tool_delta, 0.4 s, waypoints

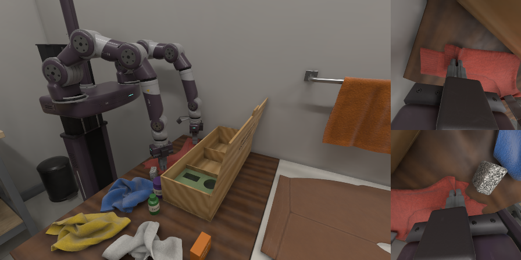R -155 516 727, 0 100 0, -85 0 -52, 4. L -4 499 948, 0 100 -1, -11 -1 -99, 4. Base. Camera 532, 0 41 91, 100 1 0

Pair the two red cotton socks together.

R500507500500500500529 L500500500500500500496 B500500500
